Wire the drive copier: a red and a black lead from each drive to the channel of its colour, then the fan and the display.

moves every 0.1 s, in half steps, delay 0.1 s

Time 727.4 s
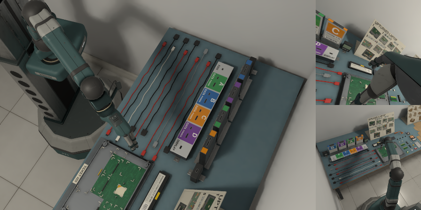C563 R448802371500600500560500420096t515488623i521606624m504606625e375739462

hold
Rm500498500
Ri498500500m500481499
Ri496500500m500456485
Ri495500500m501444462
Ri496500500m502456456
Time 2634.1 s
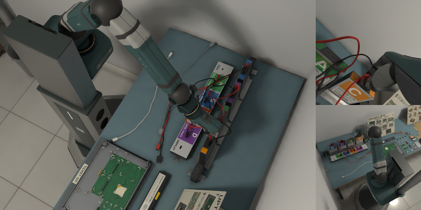C563 R525813373504599486584489448000t514538624i516555625m507545562e446704432

R495508494509514495500
R497508493507510497500
R497510497503504500500
R500512500498498501500
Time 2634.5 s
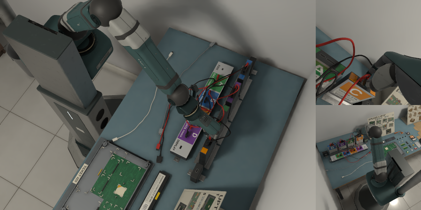C563 R525813372506599490581489442000t514538624i516555625m507545562e446704432

R500512503497496503500
hold
R499512498500498503500
hold
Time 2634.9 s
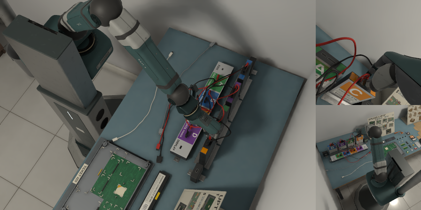C563 R525813372506599488582489444000t514538624i516555625m507545562e446704432

hold
R498512501498498501500t503519492i504480491
R500514500t503523490i504477489
R500514500500498503500i505476489
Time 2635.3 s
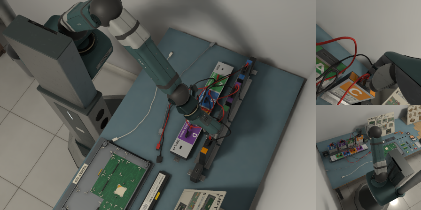C563 R525813372506599487583488445000t514539624i516555625m507545562e446704432

R497514500
R497516500501502502500t503523490
R497516497504504499500
R497516497504506499500
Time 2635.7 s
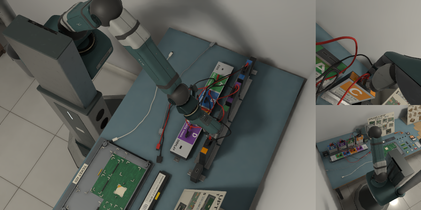C563 R525813372506599488582488444000t514539624i516555625m507545562e446704432

R497516497504504499500
R497518497
R499518498500498503500
hold
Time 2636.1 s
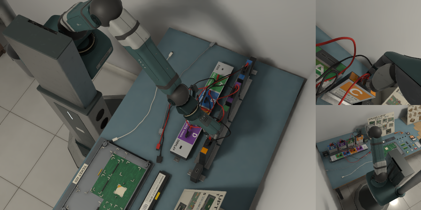C563 R525813372506599488582488443000t514539624i516555625m507545562e446705432

R499520498
hold
hold
R499520498500498503500t504526488i505473486
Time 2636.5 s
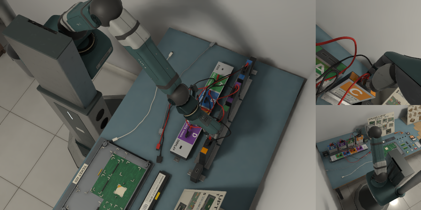C563 R525814372506599488582488444000t514539623i516555625m507545562e447705432

Rt505527487i506472485
R497522497500498503500
Ri505472485
R496522498501502502500
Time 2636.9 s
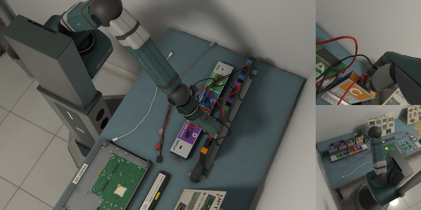C563 R525814372505599487583488445000t515539623i516555625m507545562e447705431

R496522495503504500500
R496522495506506501500
R496524495506506501500
R497524497503502500500
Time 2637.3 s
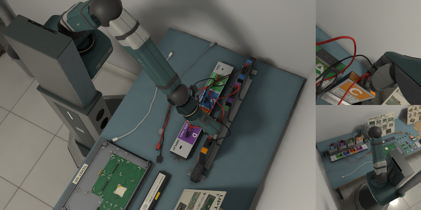C563 R525814372506599489581488443000t515539623i517555625m507545562e446705431

R499524498500498503500
R499526498
hold
hold
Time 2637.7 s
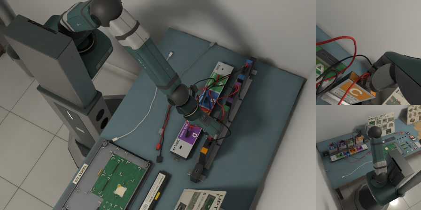C563 R525814372506599488582488444000t515539623i517555625m507545562e447705431

R497526497500498503500t505531485i506469483
R497526497498496504500i506468482
Rt505532484
R497528497
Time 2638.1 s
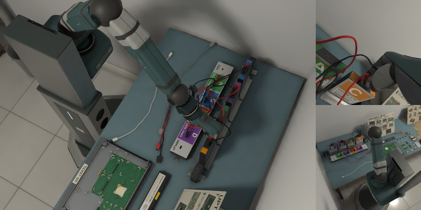C563 R525814372506599486583487445000t515539623i517555625m507545562e447705431

R496528498503502503500
R495528497504504502500
R495528494506506501500
R495528494506506501500
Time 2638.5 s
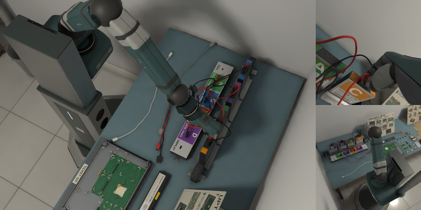C563 R525814372507599488582487444000t515539623i517555625m507545562e447705431

R497530497504502502500
R499530498501498504500
hold
hold
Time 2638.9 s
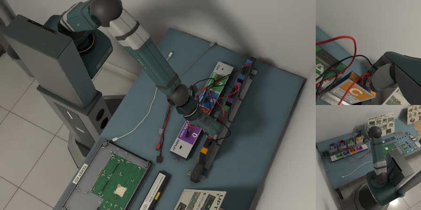C563 R525814372506599488582488444000t515539623i517555625m507545562e447705431

hold
R497530497500498503500t505534482i507466479
Ri507465479
R497532497501498504500
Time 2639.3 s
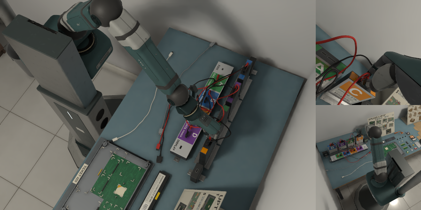C563 R525814372507599487582487445000t514539623i517555625m507545562e447705431

R497530497501498504500t506535481
R496530498503500503500
R496530495504504502500
R495530494506506501500
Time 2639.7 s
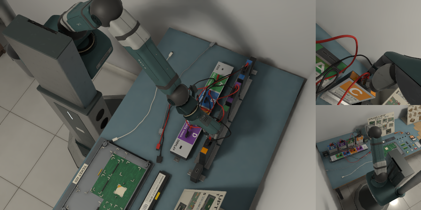C563 R525814372506599487582487444000t514539623i517555625m507545562e447705431

R495530494506506501500
R497532497504502502500
R499532498501498504500
R497532497
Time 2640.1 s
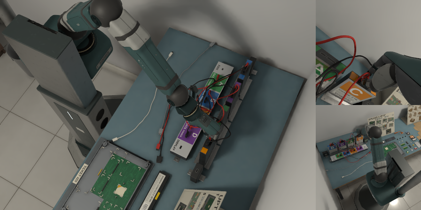C563 R525814372507599488581487443000t514540623i517555625m507545562e447705431

hold
hold
hold
R497528497t505530485i506469483
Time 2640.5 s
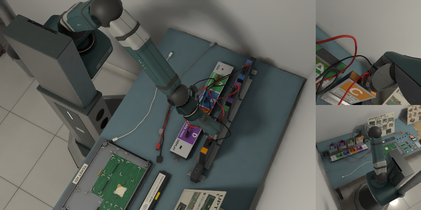C563 R525814372507599488582487444000t514539623i517555625m507545562e447705431

R499524498t504526488i505473486
R499520498t503524490i504475488
R499516498t503522491i504477489
R500512500t504521492i504478490
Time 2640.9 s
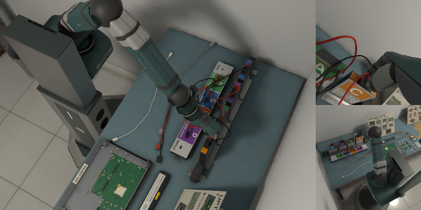C563 R525814372506599488582488444000t514539623i517555625m507545562e447705431

R500508500501500502500t503520492i503479491
Rt503519492i503480491
Rt503519493i503481492
Rt503518493
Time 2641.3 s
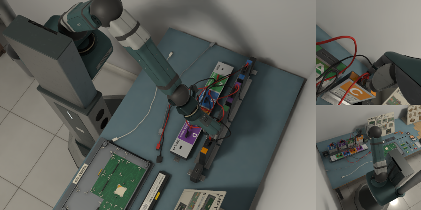C563 R525814372506599488582489444000t514539623i519555626m507545562e446705431

hold
hold
R501506502t501516494i496483492
R503502503t501515495i496484493
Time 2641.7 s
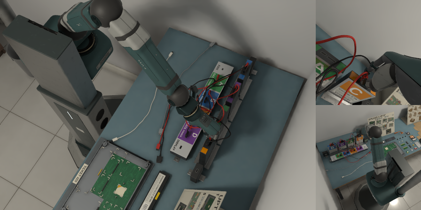C563 R525814372506599488582489443000t515539624i521555626m507545562e446705431

R503498503t501514495i498484493
R501496502i503485494
R501494502t504514495
R501492502
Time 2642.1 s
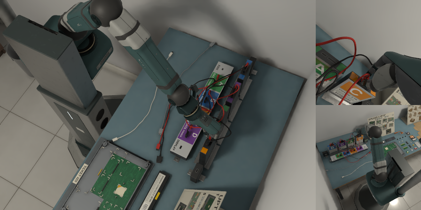C563 R525813372506599489582489444000t513538624i517555626m507545562e446704432

R501490502t504513496i502486495
R500492500
R500496500
hold
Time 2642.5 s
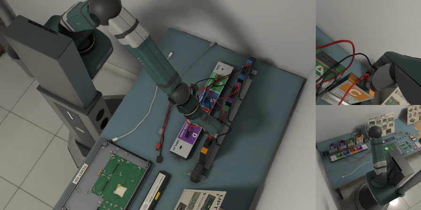C563 R525812372506599489582489444000t513538624i517555626m507545562e446703432

hold
R500486500
R498474501
R491464508499496506500
R483462517500490513500
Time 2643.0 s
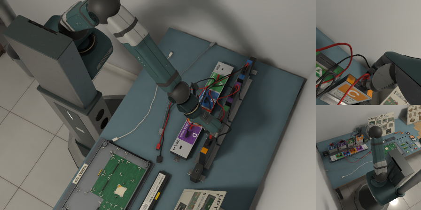C563 R525808372505599489582489444000t513538624i517555626m507545562e443701434

R474466534501488517500
R468472552503486516500
R470476568505490509500
R473482581507496502500
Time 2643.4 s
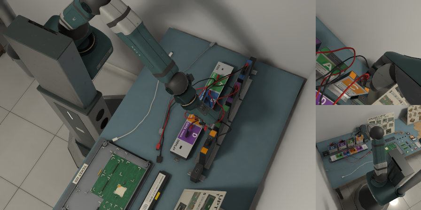C563 R519801381496599490588499452000t513538624i517555626m507545562e438694441

R474486585509500498500
R475488580507500497500
R485492551
R495498519
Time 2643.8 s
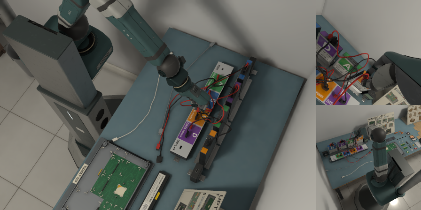C563 R513798398497600494588499452000t513538624i517555626m507545562e431689449

hold
hold
hold
hold
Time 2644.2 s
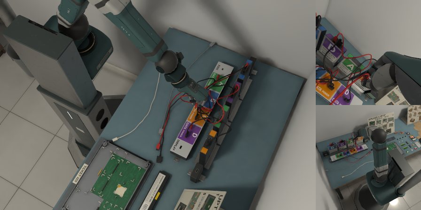C563 R513798399497600495588500452000t513538624i517555626m507545562e431689449

hold
hold
B493500500
B479500500
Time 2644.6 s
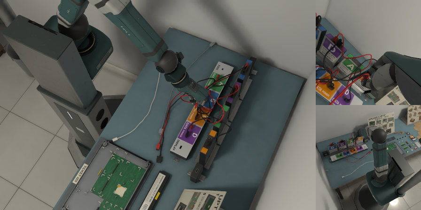C563 R513798398497600494588500452000t513538624i517555626m507545562e431689448

B463500500
B454500500
B454500500
B463500500
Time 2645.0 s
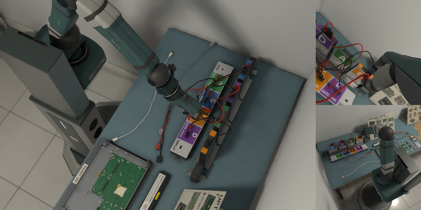C563 R504798382497600495588500452000t513538624i517555626m507545562e422689433

B478500500
hold
hold
hold
